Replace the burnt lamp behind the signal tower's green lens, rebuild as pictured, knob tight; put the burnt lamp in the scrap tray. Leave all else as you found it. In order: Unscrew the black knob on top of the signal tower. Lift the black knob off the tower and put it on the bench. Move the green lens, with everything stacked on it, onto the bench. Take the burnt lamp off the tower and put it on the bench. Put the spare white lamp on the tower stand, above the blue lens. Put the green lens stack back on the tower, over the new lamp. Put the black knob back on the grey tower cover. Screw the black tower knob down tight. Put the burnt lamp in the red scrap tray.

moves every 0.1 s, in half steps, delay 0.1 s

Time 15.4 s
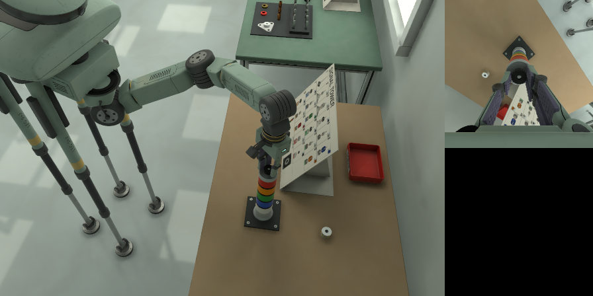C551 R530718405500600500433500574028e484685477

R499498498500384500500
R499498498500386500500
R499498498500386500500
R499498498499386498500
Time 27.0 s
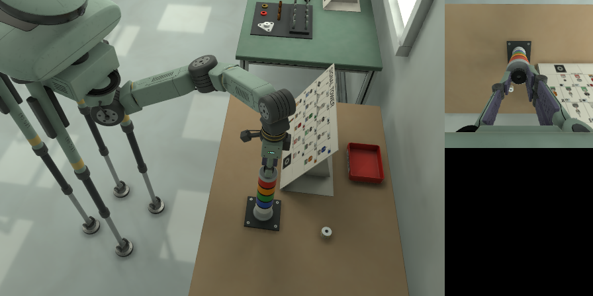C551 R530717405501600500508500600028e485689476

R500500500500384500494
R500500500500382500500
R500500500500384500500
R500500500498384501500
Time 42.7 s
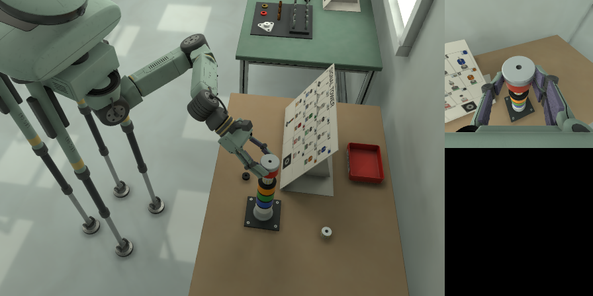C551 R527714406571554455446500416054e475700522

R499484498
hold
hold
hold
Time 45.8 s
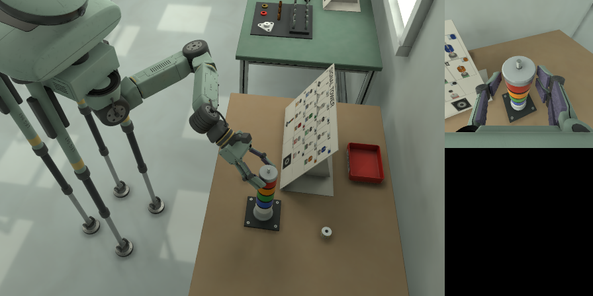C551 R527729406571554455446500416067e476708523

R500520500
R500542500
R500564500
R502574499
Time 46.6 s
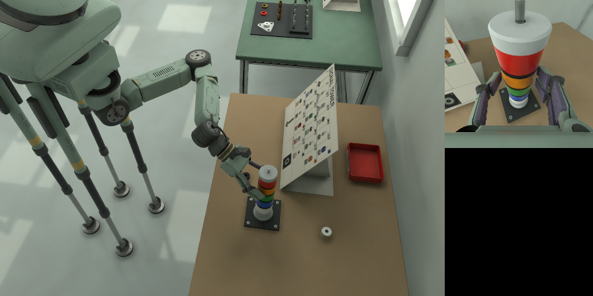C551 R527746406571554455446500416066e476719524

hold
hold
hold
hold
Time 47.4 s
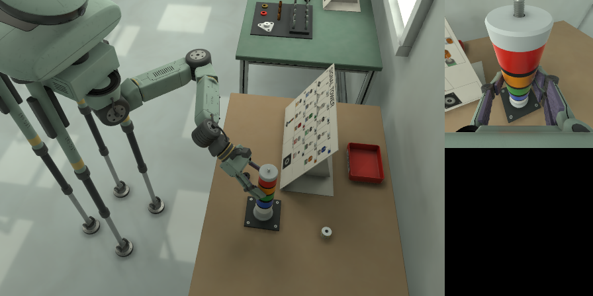C551 R527744406571555455446500416055e476718524

R498420501e497454499
R500414500e498450494
R500414500e496450495
R500416500
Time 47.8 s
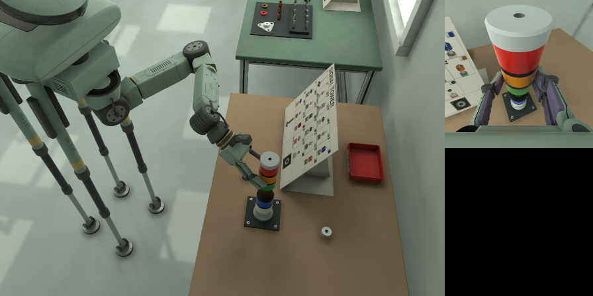C551 R527728406571555455446500416055e476709523

R500416500
R502422499
R500440500
R500460500
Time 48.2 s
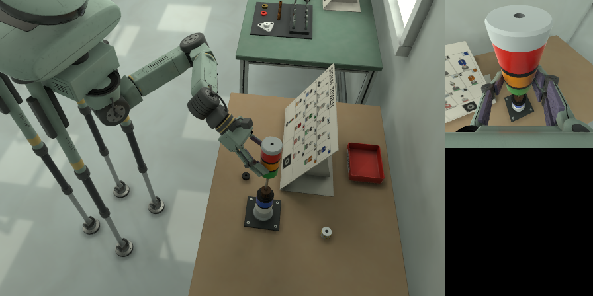C551 R527712406571555455446500416055e475700522

R500482500
hold
hold
hold
R487498484499506498500
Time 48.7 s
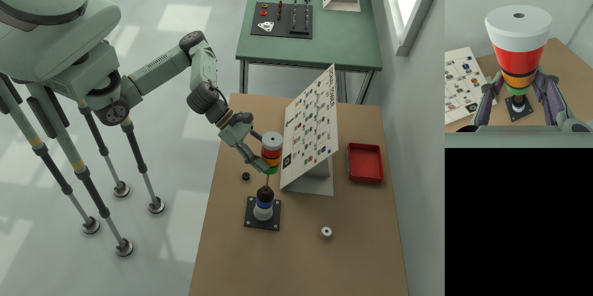C551 R527708406571555455446500416055e475697521

R471500464499514498500
R455512441500524500500
R446530430500532500500
R451560438500528500500
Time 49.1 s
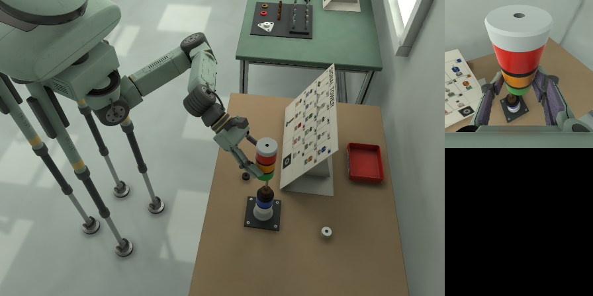C551 R522709400566554448439500421055e476698519

R463588455500520500500e516550491
R474604470498514501500e511558495
R479610476498512501500e508564499
R482610479500510500500
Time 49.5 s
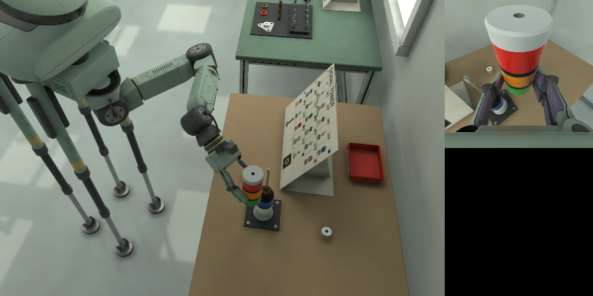C551 R514726389557554439427500432055e480708516

R483608481500510500500
R481612482500510500500
R483612481500510500500e498572496
R484606483500510500500e495568493
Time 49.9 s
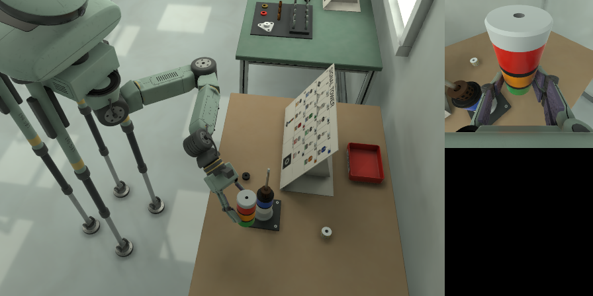C551 R510749385553554434422500437055e481724515

R487600486500508500500e492566492
R490588491e491558500
R494570496500502500500
R497552499500502500500
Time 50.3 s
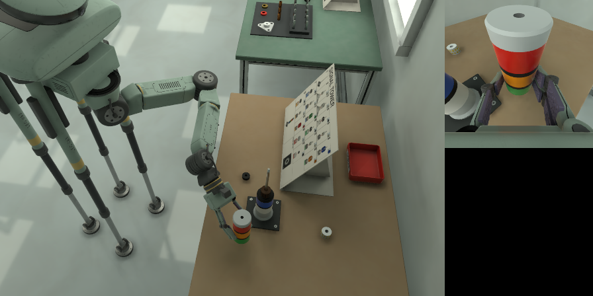C551 R508770382549554432419500442055e480737514

R500538500
R501520502
hold
hold
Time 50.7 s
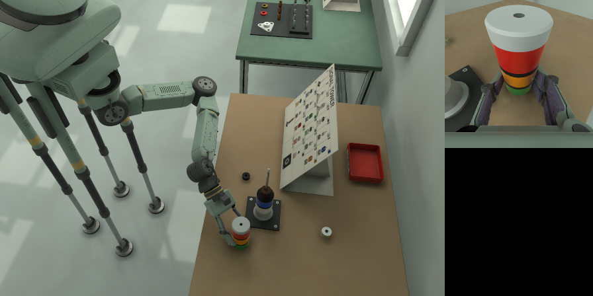C551 R507779381549554431418500442055e478743514

hold
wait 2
R498498501
hold
hold
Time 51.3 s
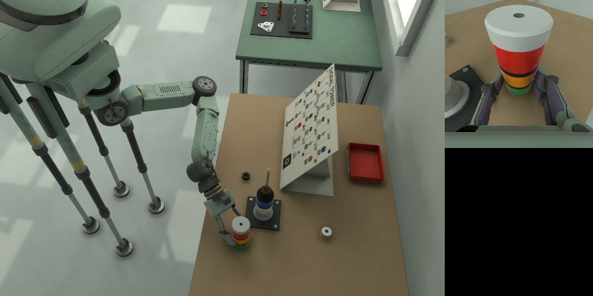C551 R507779382549554431418500442055e478743514

R500498500
hold
R500498500500500500511
R500500500
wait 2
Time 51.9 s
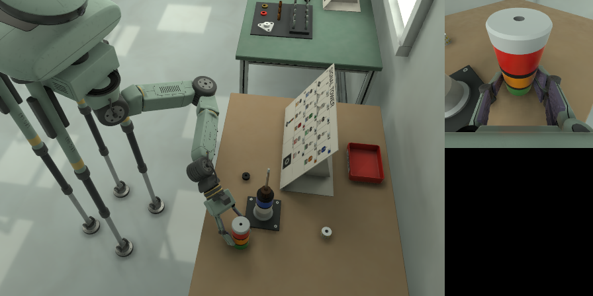C551 R507778382549554431418500442063e478743514

hold
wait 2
R487492516500500500512
R476484535
R472464560500496500500e476476554
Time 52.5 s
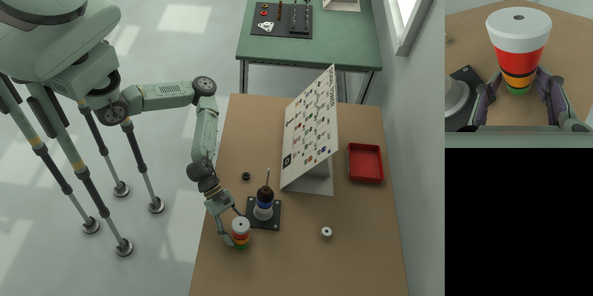C551 R506778382548554431418500442067e478743515

R476448576500490500483e470466566
R502430575500480500500e477456552
R532420564501472502500
R550412559501468502500
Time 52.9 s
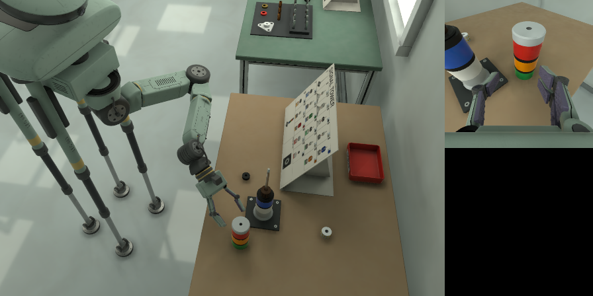C551 R503768397554554435423500437072e472737527

R551410556500468500500
R556414550500468500500e505444502
R561432535502472499500e512446493
R569462507502480499500
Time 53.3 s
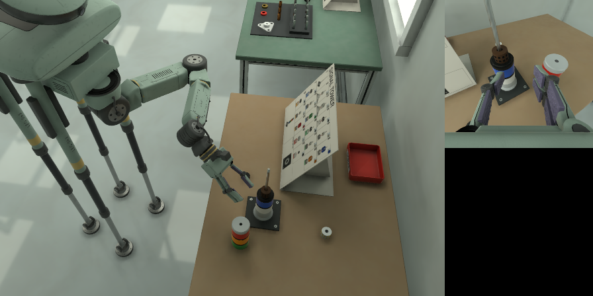C551 R513750408566554448439499421056e472727530

R567492484500490500500
R551508478
R534510483499498498471
R515506489
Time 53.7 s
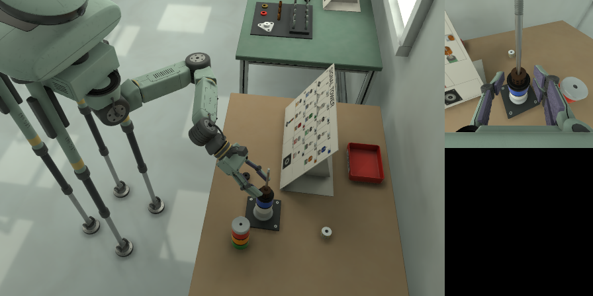C551 R526746407571555455446500416056e476723524

R507504495500500500500
hold
hold
R500500500
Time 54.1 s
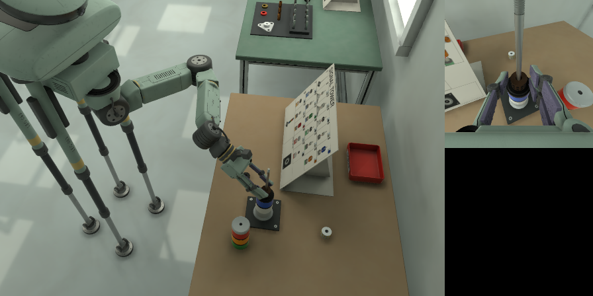C551 R528747406571554455446500416037e477724523

hold
hold
R500500500500500500495
hold
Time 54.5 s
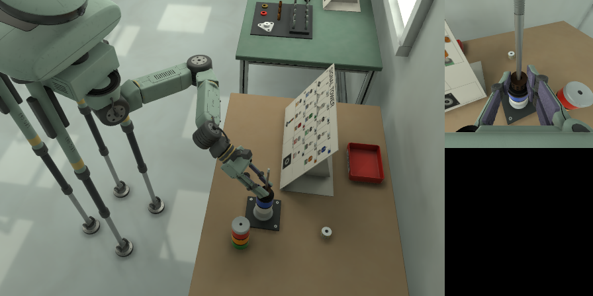C551 R528747406571554455446500416030e477724523

hold
R500486500
R500466500
R500436500
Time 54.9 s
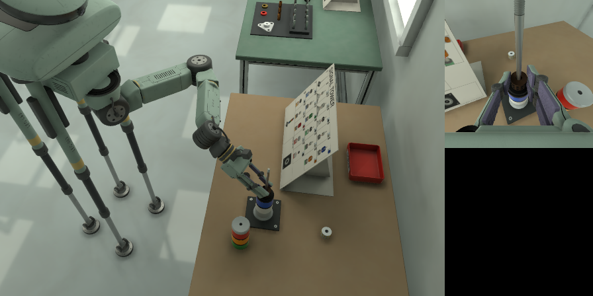C551 R528746406571554455446500416030e477724523

R500412500e503440492
R500400500e501434493
R500394500e499432492
R500394500
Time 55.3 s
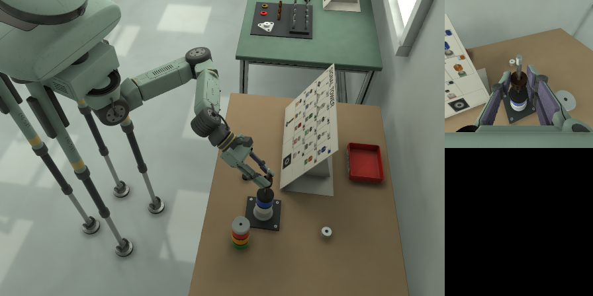C551 R528729406571554455446500416030e477713522

R501404506500502500500
R505446533500512500500
R508500560500522500500
R509556557499520498500
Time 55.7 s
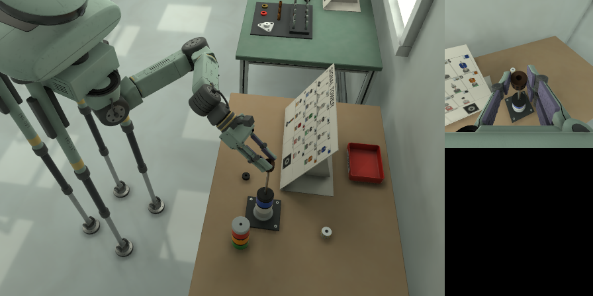C551 R528711408569555453444500417030e475704523

R508594538
R507616525
R509614531
R510612539
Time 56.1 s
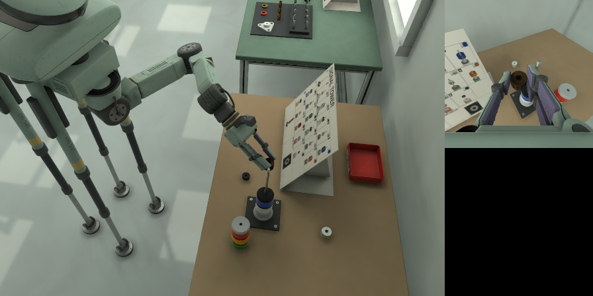C551 R530727417565554447436501423030e469720534

R512608543500502500500e456570534
R513610545e450568535
R514608546e448566531
R512604543e453558523
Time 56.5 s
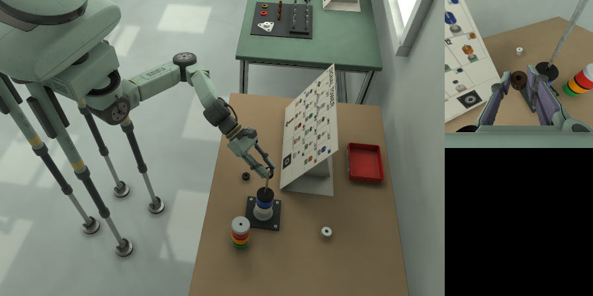C551 R533750426565554446436500423030e460735541

R510600539501500502500
R507586527
R505576515
R501558506
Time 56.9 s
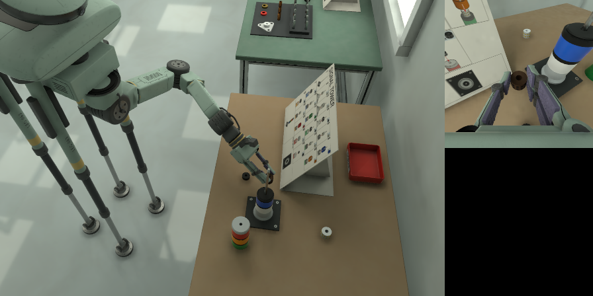C551 R535771434564554446436500423030e451747545

R501540502
R500520500
hold
hold
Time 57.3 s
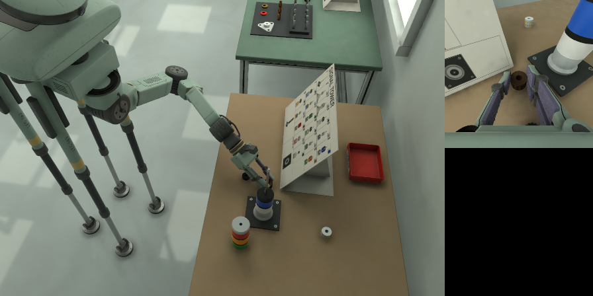C551 R535780434564554446436500423030e448753544

hold
hold
R500500500500500500512
hold
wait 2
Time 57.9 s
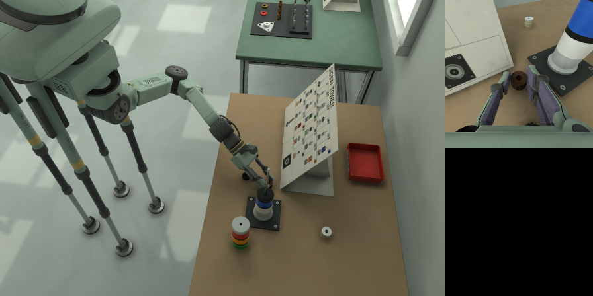C551 R535780434564554446436500423035e448753544

hold
hold
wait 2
R491484508
R484464513e493472518
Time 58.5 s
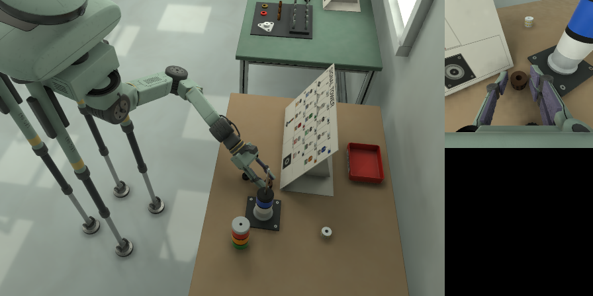C551 R535780434564554446436500423042e448753544

R491436508501502502500e509446516
R508420494503504503514e533426505
R535420470504508505500
R559432450505508507500
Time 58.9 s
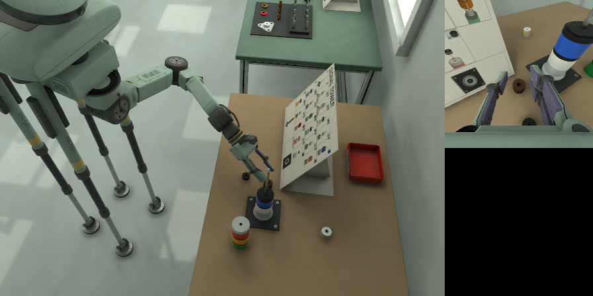C551 R535766435563556446434500425046e450743547

R567434438505508507500
R565428433507508506500
R556428434507506506500
R554430433504506505500
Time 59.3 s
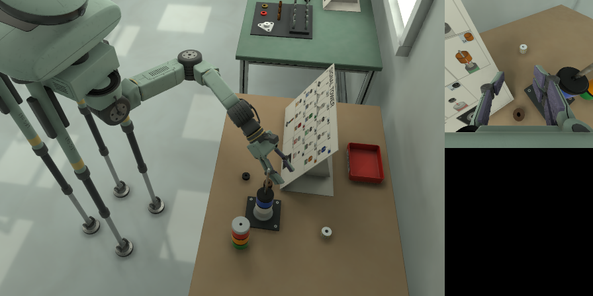C551 R548752422556562445430500429056e467727535

R557442425503506503500
R560464422503506503500
R561508424503504503500
R557550431503502501500
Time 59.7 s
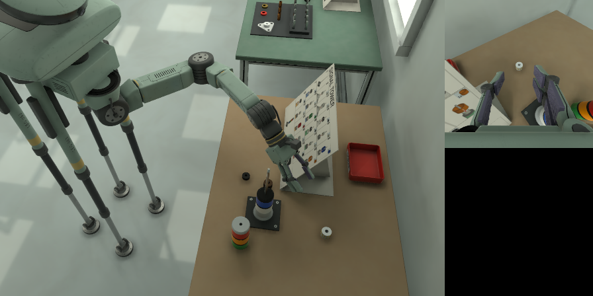C551 R560742406551565444427500432056e479717518

R551580443
R545592454
R540594461
R533586466
